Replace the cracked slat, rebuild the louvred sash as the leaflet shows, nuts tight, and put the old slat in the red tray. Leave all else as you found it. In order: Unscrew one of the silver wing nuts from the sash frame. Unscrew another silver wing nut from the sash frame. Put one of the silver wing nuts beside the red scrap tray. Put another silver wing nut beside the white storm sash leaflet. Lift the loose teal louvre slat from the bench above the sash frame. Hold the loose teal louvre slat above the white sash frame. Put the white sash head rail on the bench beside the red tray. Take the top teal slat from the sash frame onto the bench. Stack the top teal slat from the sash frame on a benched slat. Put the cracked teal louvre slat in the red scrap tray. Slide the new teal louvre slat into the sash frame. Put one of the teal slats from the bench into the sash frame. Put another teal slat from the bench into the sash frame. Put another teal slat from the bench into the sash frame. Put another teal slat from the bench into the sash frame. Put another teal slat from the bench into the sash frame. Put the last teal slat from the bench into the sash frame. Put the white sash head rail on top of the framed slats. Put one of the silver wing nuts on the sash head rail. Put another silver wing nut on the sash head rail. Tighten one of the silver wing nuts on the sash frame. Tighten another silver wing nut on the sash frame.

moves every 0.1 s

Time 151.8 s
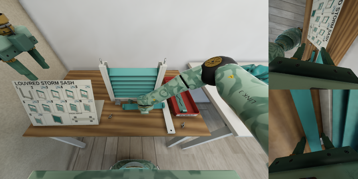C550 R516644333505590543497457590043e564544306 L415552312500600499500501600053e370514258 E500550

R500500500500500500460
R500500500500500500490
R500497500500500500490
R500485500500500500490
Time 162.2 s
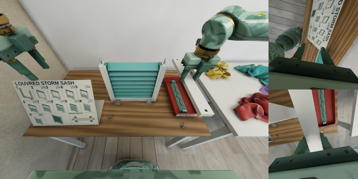C550 R563571327499600501600501500046e615509276 L415552312500600499500501600053e370514258 E500550

R492447502500490499500
R477462507500482500500
R465478513500476500500
R457489516500471500500
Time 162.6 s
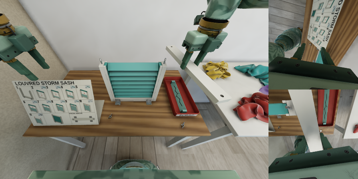C550 R554555330500600501597500524046e606500280 L415552312500600499500501600053e370514258 E500550

R453493518500469500500
R452495518500468500500
R452494518501468501500
R452494517501469501500
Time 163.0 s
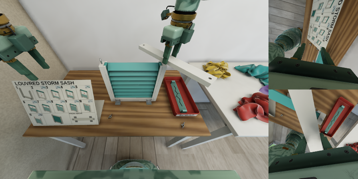C550 R534553338500600500575500566046e588498290 L415552312500600499500501600053e370514258 E500550

R452494518501468501500
R452495518501468501500
R452495518501468501500
R454495517501470500500
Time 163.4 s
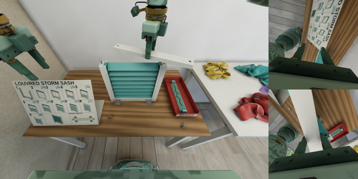C550 R514551345499600501537500593046e568499296 L415552312500600499500501600053e370514258 E500550

R457495516501472500500
R465498513501477500500
R475503509501483500500
R487511505501491501500
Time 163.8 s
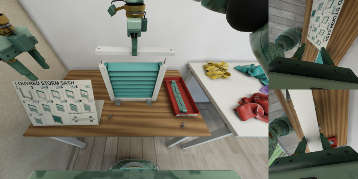C550 R499550351500600501503499600046e549502298 L415553312500600499500501600053e370514258 E500550

R496516503500496501500
R500511501500499500500
R500504500
hold
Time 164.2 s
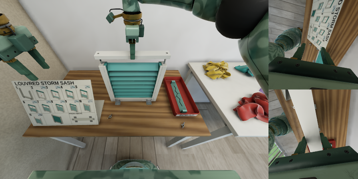C550 R497555352500600501500499600046e548505299 L415552312500600499500501600053e370514258 E500550

hold
hold
hold
R501501499
R501503498
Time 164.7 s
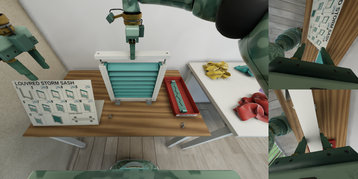C550 R498556352500600501500499600046e548505299 L415552312500600499500501600053e370514258 E500550

R501504499
R501505500
R500506499
R500505499
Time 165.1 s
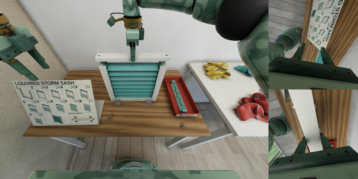C550 R498559352500600501500499600046e549506300 L415552312500600499500501600053e370514258 E500550

R500502499
hold
hold
R500505499
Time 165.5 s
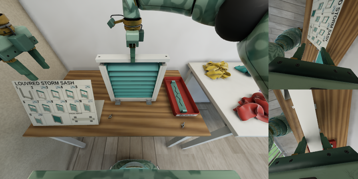C550 R498559351500600501500499600046e549507300 L415552312500600499500501600053e370514258 E500550

R500510499500501500500
R500513499
R500512499499501500519
R500507499
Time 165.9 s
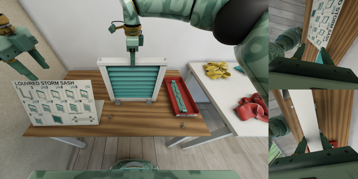C550 R498565352500600501501499600054e550509301 L415552312500600499500501600053e370514258 E500550

hold
hold
hold
hold
R500485498 L512503494500496500489
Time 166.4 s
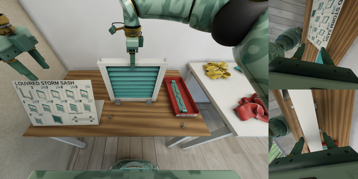C550 R498565351500600500501500600065e550510301 L415553311500600499499501600048e370514258 E500550

R500472494500499500478 L524508489500491500500
R500473476500495500500 L531521488500486500500
R503485458500491500500 L532534491500483500500
R513503453500487500500 L529544496500483500500
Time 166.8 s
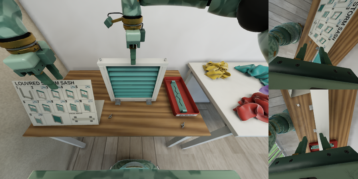C550 R498556340500600501492499600043e555502299 L427563308499600498478501598042e371517263 E500550

R523519457500486500500 L525548500500484499500
R532530466499486500500 L523551503500484499500
R538536475499487500500 L521551503501484499500
R541539480499487500500 L521551502501484500500
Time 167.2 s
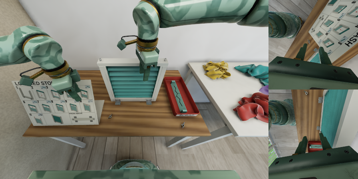C550 R512570327500600501472499596043e575503298 L437585308500600498456501590042e374525271 E500550

R541539481499487500500 L521551502500484500500e512521521
R541539482499487500500e539515492 L522551503500484499500e514522521
R540538482500488500500 L521551503501484499500
R540538482500488500500 L521551503501484500500
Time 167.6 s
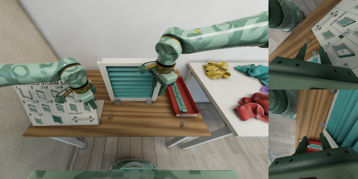C550 R529586319499600501455499589043e592510294 L445606309500600498437501577042e380534280 E500550

R540538482500488500500 L521551503501484500500
R541538482499488500500 L522551503501484500500
R540537483499488499500 L520550502501484500500
R540538483500487499500 L517547502501487499500
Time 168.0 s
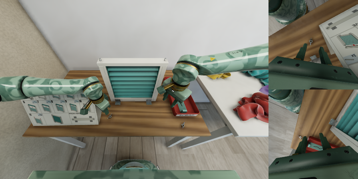C550 R546603312500600501439499580043e606518288 L454627310499600498421501561042e389548288 E500550

R540538482500487500500e532523478 L513543502501490499500
R539537482500488500500e532530475 L507535501501494500500
R540538482500488500500e531535471 L503527500
R540538483500488500500e528535468 L501516500
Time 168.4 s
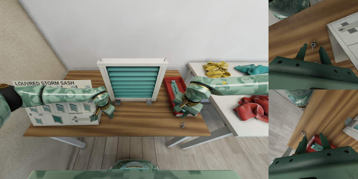C550 R563620305499600500426499567043e620531278 L457641311499600498416500555042e394558289 E500550

R539537484501488500500e525530466 L500505500
R535537485501490499500e518523472
R528536487500492499500e511520480
R517532492500495500500e504517490
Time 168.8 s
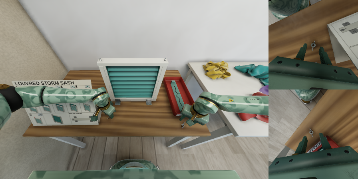C550 R577635299500600500417500556043e628541266 L457642311499600499416500555042e394559289 E500550

R508526497e500515497
R502515499501499500500
hold
hold
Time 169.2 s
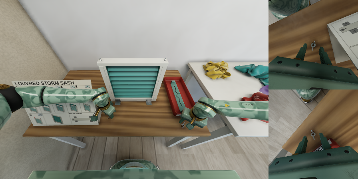C550 R578641299500600501416499554043e628545265 L457642311499600499417500555042e394559289 E500550

hold
R500507500 L500507500
R500514500500501500500 L501514500
R501517499 L501517500
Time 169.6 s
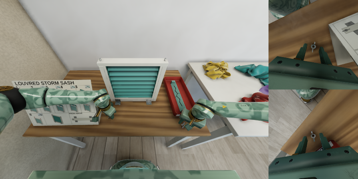C550 R578645299500600501417499555043e627547266 L457646311499600499417500555042e395560289 E500550

R501515500500501499500 L500515500500499500500
R500509500 L500508499
R500503500500501500500 L500503500
L500500500
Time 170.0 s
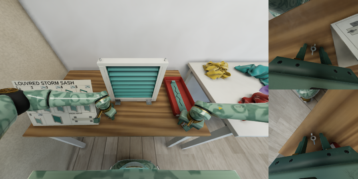C550 R579648299501600501417500556043e626549268 L457649311499600499416500554042e396563289 E500550

R500499499500500500460 L500499499500500500460
R500499499500500500460 L500499499500500500460
R500499500500500500466 L500500500500500500463
L500500500
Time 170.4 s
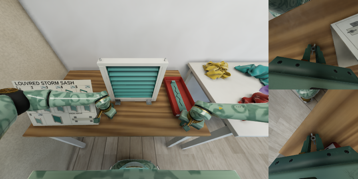C550 R579648299501600501417500556017e626549267 L457649311499600499416500554017e396563289 E500550

R499497500 L500497500
R499485500 L500487500
R498471502 L500473499
R492458506 L500459498
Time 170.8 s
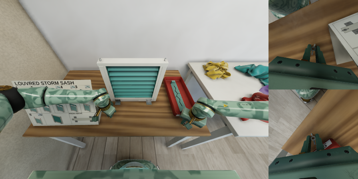C550 R578640300501600501417500556017e627546266 L457641311499600499416500554017e395560289 E500550

R486451511500501500500 L500450498500501500500
R481449516 L499447497
R478450518499501500500 L499446497499502500500
R477450519499502500500e489477519 L500446496
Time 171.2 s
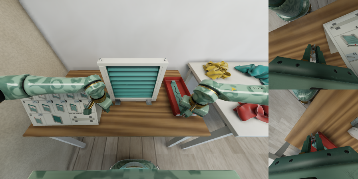C550 R569619306500600501418499558017e627538269 L457619310500600499417500556017e391548289 E500550

R477450519 L500446496
R477450519500501500500 L500446496500501500500
R477450519500501500500 L500445496500502500500e498466498
R478450519500501500500 L500446496499502501500
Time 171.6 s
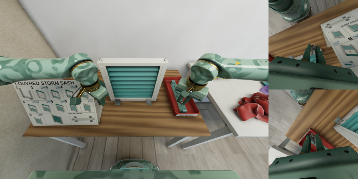C550 R560597315500600501419499559017e621528276 L457596309500600499418500558017e388535288 E500550

R478450519500502500500 L500445497499502501500
R477450519 L501445496
R477450519500501500500 L500445497500501500500
R477450519500501500500 L500446501500502500500
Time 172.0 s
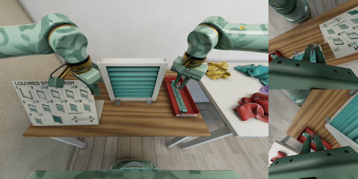C550 R550576323500600501421499561017e612518283 L457573308500600500419500559017e388522286 E500550

R478451519500501500500 L500448508
R478451521500501500500 L500456522499502500500
R479453525500502500500 L499466536
R482461534 L499478546500502500500
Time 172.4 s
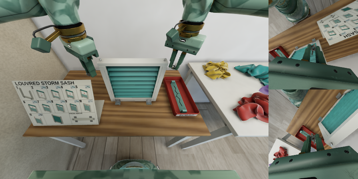C550 R542558331500600500422500562017e600506288 L457558317500600498421501561017e393512286 E500550

R487472542501502500500 L499487551
R493487545 L499492554501501500500
R498501541 L498493553502501500500
R501513527 L498496548502502500500
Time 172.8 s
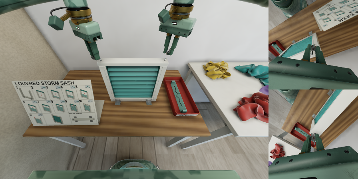C550 R538551350500600500423500564017e586503294 L456553341500600498422502563017e403508292 E500550

R502520512 L499502539
R502515503 L500511523
L500516510
L499513502
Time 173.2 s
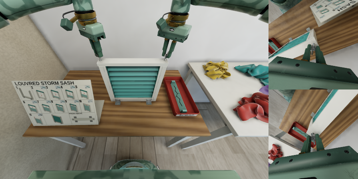C550 R538556352500600501423499564017e585506296 L456557350500600499423501564017e409510295 E500550

hold
hold
hold
hold
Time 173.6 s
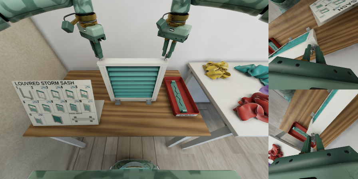C550 R539556352500600501423499564017e585507296 L456558350500600499423501564017e409511296 E500550

R500501499501502501500 L500501499500499501500
R500502499502504501500 L500502499
R500504499502503501500 L501504499
R500506499 L500505499
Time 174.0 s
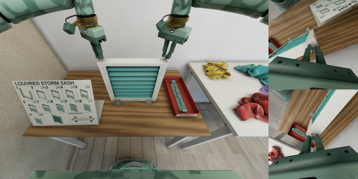C550 R538558352499600503425497567017e586507296 L456559350499600499422500563017e409511296 E500550

R500507499 L500506499
R500506499 L500507499
R500503500
hold
hold
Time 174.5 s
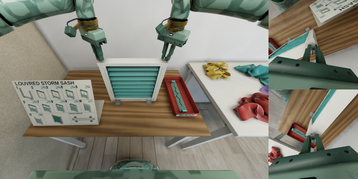C550 R539560352499600503425497567017e587509296 L456561350499600499422500563017e408513296 E500550

R500500499500523501500 L501501499499523500500
R500500499499547501500 L501501499499546500500
R500500499499557502500 L501501499500557500500
R500500500500557502500 L501500499500558500500
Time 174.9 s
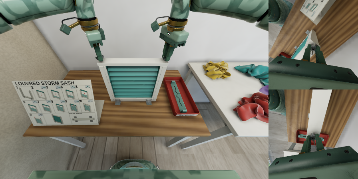C550 R539560352499600503470497595017e587510296 L456561350499600499464501593017e409511296 E500550

R500500500500557501500 L501500499499558500500
R500500500500554501529 L501500499499554500529
R500500500500534501500 L501500499500535500500
R500500499500513501500 L500500499500514500500
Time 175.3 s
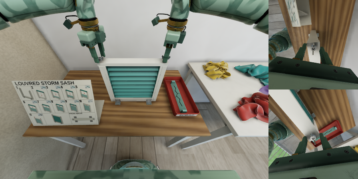C550 R539560352499600503539498592046e587511297 L456561350499600499534501594046e409509295 E500550

R500499499
R499499501 L501499497
R493498511499497499500 L508498488500497500500
R487496521498495499500 L513497479500494499500
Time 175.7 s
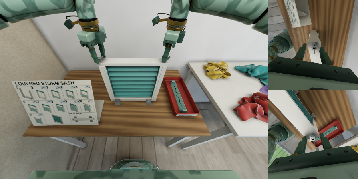C550 R538560354499600502540498592046e585511298 L457561348499600499534501594046e409509295 E500550

R491497525499493499500 L507497475500493499500
R502499522500493499500 L497498477500494500500
R515499515501493500500 L487499483500494500500
R523499506501494500500 L479499491500493500500
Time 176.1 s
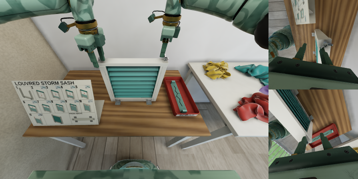C550 R537559362500600501531500595046e576511301 L458561340499600500527501596046e403509292 E500550

R525499495501494500500 L476500502499493500500
R522499486500494500500 L477500511499493500500
R511500480500493500500 L488500518500493501500
R498500479500493500500 L501500520500493501500
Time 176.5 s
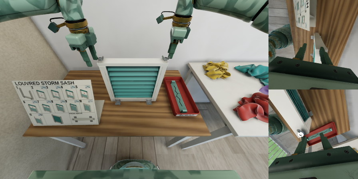C550 R546559358499600502522499598045e586511297 L449561343500600499516501599045e400509290 E500550

R485500483499493499500 L515500517500494500500
R475499490499493500500 L524500511501494500500
R471499500499494500500 L527500500501493500500
R473499509500494500500 L526500489501494500500
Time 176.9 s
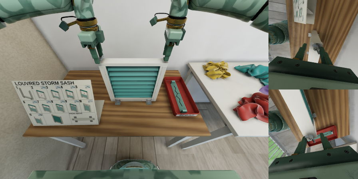C550 R537559355500600501512499599046e583510298 L457561347499600499506501600046e408509295 E500550

R484500517500494500500 L516500481500494500500
R497500520500494500500 L503499478500494500500
R511500517500494501500 L490499481500494500500
R521500511501494501500 L481499486500494499500
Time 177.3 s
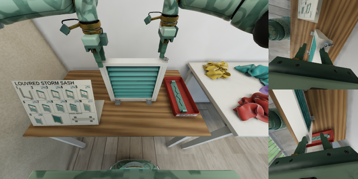C550 R535559362500600500503500600046e574511301 L460561340499600500498500600046e405509293 E500550

R525500501501493500500 L476499496499493499500
R524499492501493499500 L476500506499493500500
R515499483500493499500 L484500515500493501500
R503500478500494500500 L496500520500493501500
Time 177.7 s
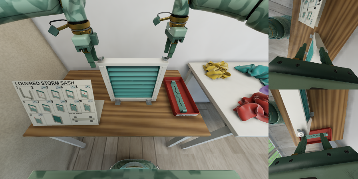C550 R544559360500600501494499600045e583510298 L451561341500600499488501599045e400510291 E500550

R489500480500494500500 L510500520500493501500
R478499484499493500500 L521500516501494500500
R472500494499493500500 L527500506501494500500
R472500504500494500500 L527499496501494500500
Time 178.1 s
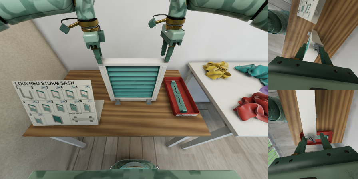C550 R536560354500600501484499599046e582509298 L458561347499600499479501598046e409510295 E500550

R481499513500494500500 L519499486501494500500
R492499519500494500500 L508500480500494500500
R506499519500494500500 L495500479500494499500
R518500516501494500500 L484499481500494499500e476506491
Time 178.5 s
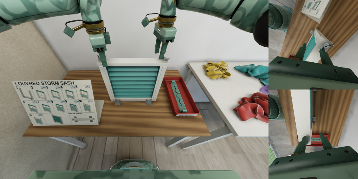C550 R532560361500600500475500597046e573510301 L462562341499600500470500595046e407510295 E500550

R525500507501494500500 L477499490499494500500e478504490
R526500497501493500500 L476499500499493500500e485503493
R518499487500493500500 L482500512499493500500e496501498
R507499480500493500500 L492500519500494500500
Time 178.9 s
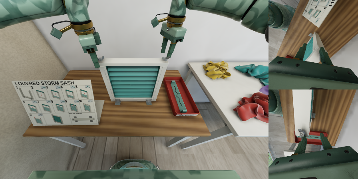C550 R541560360499600501466499594045e580510299 L454561341500600499461501592045e401512292 E500550

R494499478500494499500 L505500522500494501500
R482500479500494500500 L517500520500493501500
R474500487499493500500 L525500512501493500500
R472500497499493500500 L527500503501494500500
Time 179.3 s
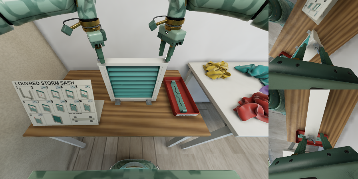C550 R535560353500600502457498590046e582509298 L459561348500600499452501588046e410512296 E500550

R478500509499494500500 L521500491501494500500
R488499517500494500500 L512500482501494500500
R502499520501494500500 L499499477500494499500
R514499519501494500500 L488499478500494500500
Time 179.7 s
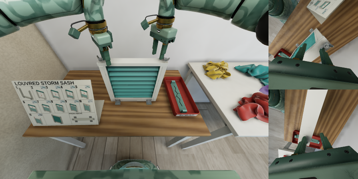C550 R530560359500600501449499586046e573509300 L464562343499600500445500583046e410512296 E500550

R522500512500494501500 L480499485499494500500
R525500503500494500500 L477499495499493500500
R521500491501494500500 L480500507499493500500
R511499481501493500500 L488500517500493500500
